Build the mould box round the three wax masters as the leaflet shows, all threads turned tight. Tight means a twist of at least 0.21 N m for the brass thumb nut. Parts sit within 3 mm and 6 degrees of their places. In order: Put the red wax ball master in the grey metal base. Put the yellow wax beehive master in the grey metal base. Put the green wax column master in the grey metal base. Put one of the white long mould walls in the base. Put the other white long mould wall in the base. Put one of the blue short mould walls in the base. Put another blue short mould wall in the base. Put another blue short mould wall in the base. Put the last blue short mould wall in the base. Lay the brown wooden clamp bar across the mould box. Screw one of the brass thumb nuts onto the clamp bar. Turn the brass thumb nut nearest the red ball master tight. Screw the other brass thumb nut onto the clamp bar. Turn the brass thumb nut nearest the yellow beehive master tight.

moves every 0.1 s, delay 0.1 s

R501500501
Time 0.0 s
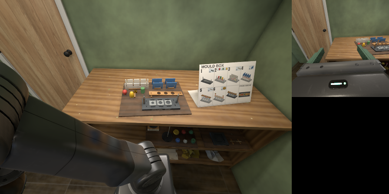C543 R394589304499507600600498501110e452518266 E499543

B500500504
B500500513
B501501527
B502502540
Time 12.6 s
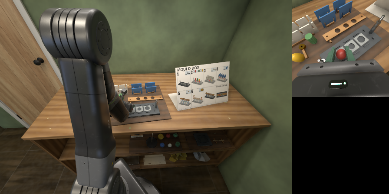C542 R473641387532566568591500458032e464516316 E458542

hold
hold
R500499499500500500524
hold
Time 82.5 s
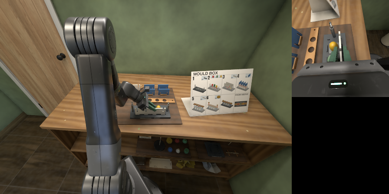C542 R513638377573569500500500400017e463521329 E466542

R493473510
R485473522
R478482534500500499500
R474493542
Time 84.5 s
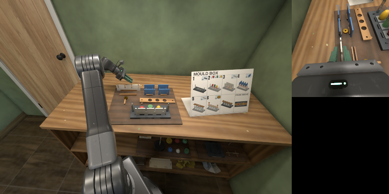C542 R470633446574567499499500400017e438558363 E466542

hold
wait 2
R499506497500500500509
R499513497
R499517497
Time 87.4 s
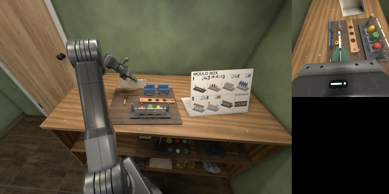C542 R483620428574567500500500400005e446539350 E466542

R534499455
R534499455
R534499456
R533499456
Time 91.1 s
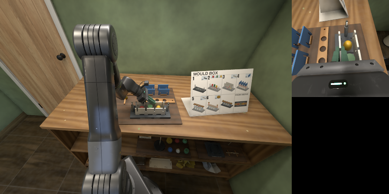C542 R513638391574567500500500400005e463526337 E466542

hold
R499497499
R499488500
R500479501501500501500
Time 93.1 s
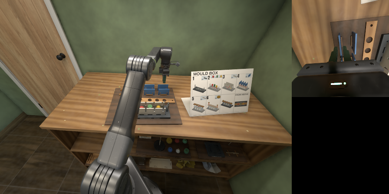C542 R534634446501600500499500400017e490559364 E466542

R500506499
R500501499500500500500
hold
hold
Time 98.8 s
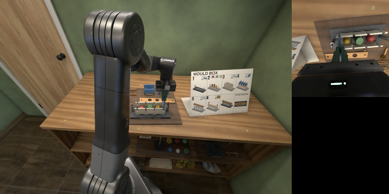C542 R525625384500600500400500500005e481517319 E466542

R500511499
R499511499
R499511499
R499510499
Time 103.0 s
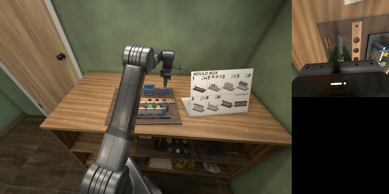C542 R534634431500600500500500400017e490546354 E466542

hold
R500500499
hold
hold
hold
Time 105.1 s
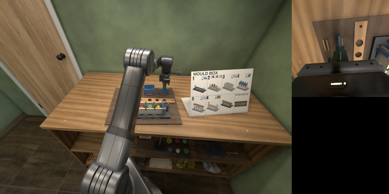C542 R533642431500600500500500400005e491548356 E466542

R499494498500501500500
R499485499500502500500
R500473499500507500500
R500463499500516500500
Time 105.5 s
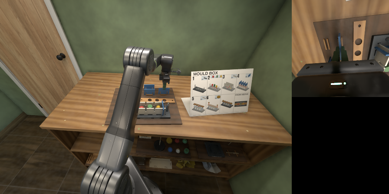C542 R533637431500600500495500400005e490546355 E466542

R498459495500524500500
R496460491500527500500
R493466484500528500500
R490473476500529500500
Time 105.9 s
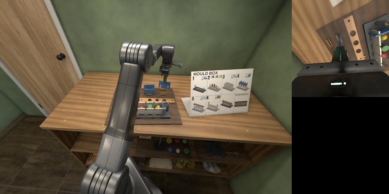C542 R532621428500600500458500409005e488539349 E466542

R486482468500529500500
R482490461500529500500
R480496456500529500500
R480498454500529500500
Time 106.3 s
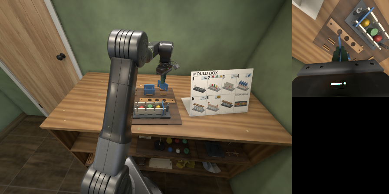C542 R524616412500600500424500436005e483527335 E466542

R479499453500528500500
R478499452500527500500
R479500453500526500500
R481503457499526500500
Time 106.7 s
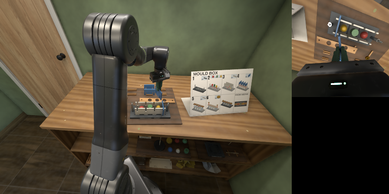C542 R516616393501600501404501471005e476516319 E466542

R485506467499523500500
R491508481500519500500
R496510492500513500500
R499510497
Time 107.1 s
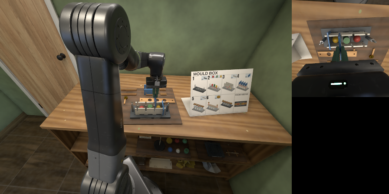C542 R511620384501600500400501500005e474514313 E466542

R499507499
R499503499
hold
hold
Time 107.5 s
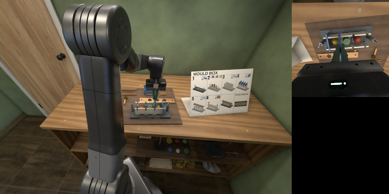C542 R511622383501600500400501500005e474514314 E466542

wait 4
R500502500
R499504501
R499506501
R499506500501500500500
R499508499
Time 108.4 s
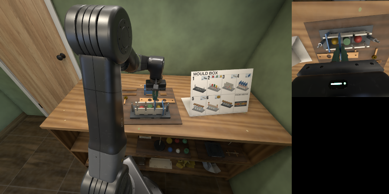C542 R511624384501600500400501500005e475515315 E466542

R500511498
R500512499
R499511499
R499510499
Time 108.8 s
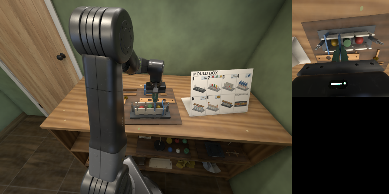C542 R511629384500600500400500500005e475516318 E466542

R499509499
R500509499
R499511499
R499512499
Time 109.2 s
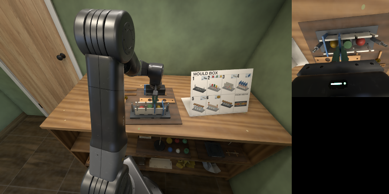C542 R511633384500600500400500500005e476517320 E466542

R499511499
R500508499
R500506499
R500504499
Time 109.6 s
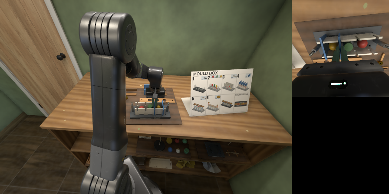C542 R511638384501600500400501500005e477518323 E466542

R499502499
hold
hold
R500499499
hold
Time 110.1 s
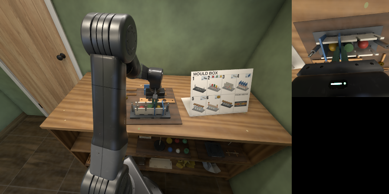C542 R511638384501600500400501500005e477518323 E466542

hold
hold
R499500499500500500512
hold
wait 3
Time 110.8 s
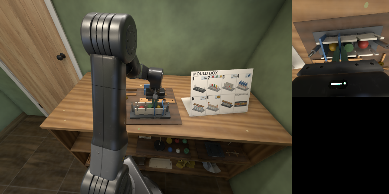C542 R511638384500600500400500500013e477518323 E466542

hold
R500495499
R500487499
R499481500500497500500
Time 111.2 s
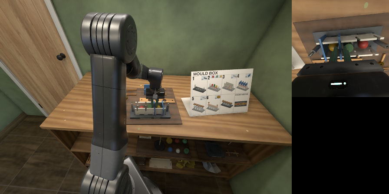C542 R511637384500600500400500500017e477518321 E466542

R499481503500489500500
R498484508500480500500
R497489518500474500500
R496493528500472500500
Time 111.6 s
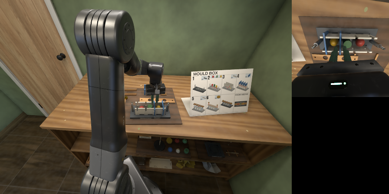C542 R511630386500600500401500485017e476517320 E466542

R494497537500471500500
R493498540500471500500
R494499538500471500500
R495499535500471500500
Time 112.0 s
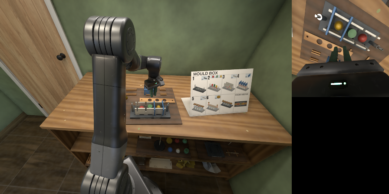C542 R509629402500600500420500440017e476523331 E466542

R495499534500471500500
R495500536501471500500
R494501540501470500500
R494502540500471500500
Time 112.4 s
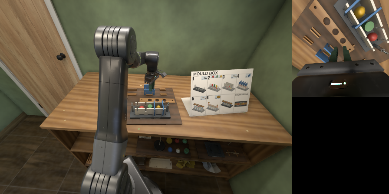C542 R507629418500600500453500412017e476531342 E466542

R495504532500472500500
R497506521501474500500
R498508509501479500500
R499510503500487500500
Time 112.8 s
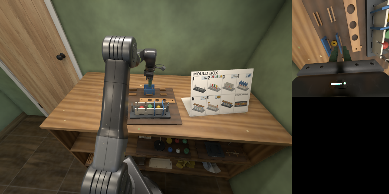C542 R505631431500600500491500400017e476537350 E466542

R500510500500494500500
R500508499
R500504498
hold
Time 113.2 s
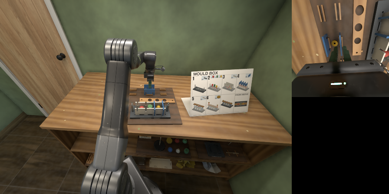C542 R505635431500600500500500400017e476539352 E466542

hold
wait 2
R498507498501500500509
R497516498
R497517498
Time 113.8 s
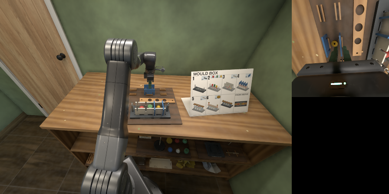C542 R505638431500600500500500400019e476540352 E466542

R499512498
hold
R500501499
hold
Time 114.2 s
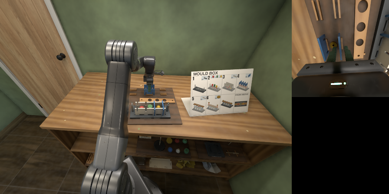C542 R504643431500600500500500400026e476541353 E466542

hold
R500498499500500500474
hold
hold
hold
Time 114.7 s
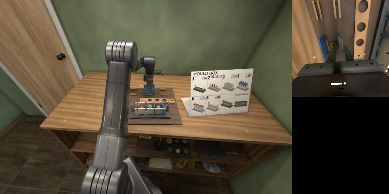C542 R504642431500600500500500400009e476541353 E466542

hold
hold
R500498498
R500488498500502500500
R500476499500506500500
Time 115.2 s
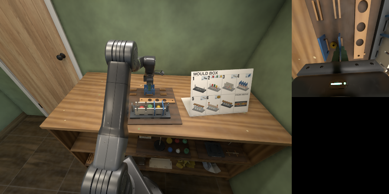C542 R504641431500600500499500400005e476540353 E466542

R499465498500515500500
R499458496500523500500
R499458491500529500500
R498463484500531500500
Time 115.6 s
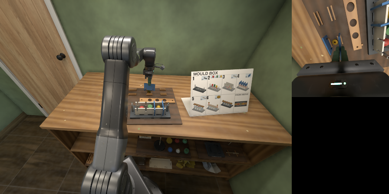C542 R504627430500600500474500403005e475536349 E466542

R496472474500532500500
R495480465500532500500
R494489457500532500500
R493495451500532500500
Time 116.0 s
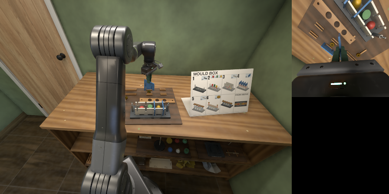C542 R502616416500600501428501431005e473524334 E466542

R492499448500531500500
R492499447499531500500
R492501446499530500500
R492503449500529500500
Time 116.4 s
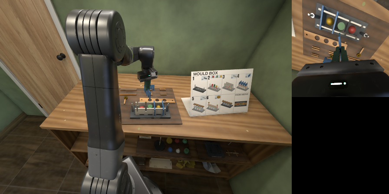C542 R499616397500600500406500465005e471517321 E466542

R494506464500525500500
R497508481499520500500
R499511493499512500500
R500511498
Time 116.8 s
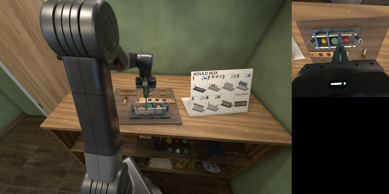C542 R497620384500600500400500500005e469512310 E466542

R500507499
hold
hold
hold
hold
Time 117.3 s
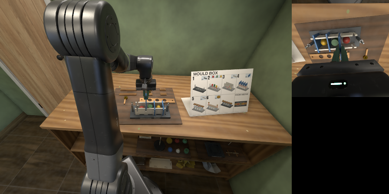C542 R497622384500600500400500500005e469513311 E466542

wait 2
R499501500
R498503501501501500500
R498505500
R499507499
R500509499
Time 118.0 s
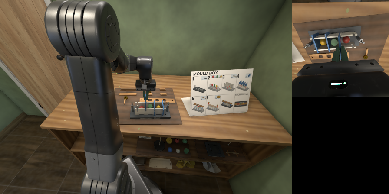C542 R497623384500600500400500501005e469513312 E466542

R500511499
R499511499
R499511499
R499510499
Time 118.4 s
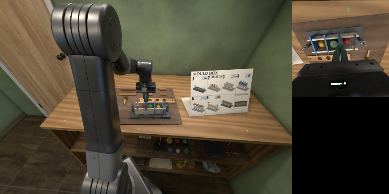C542 R497628384500600500400500501005e470514314 E466542

R499509499
R499510499
R499511499
R500511499
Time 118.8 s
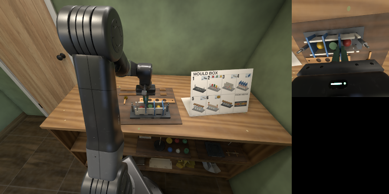C542 R497633384501600500400501501005e470515318 E466542

R500511499
R499509499
R499506499
R499503499
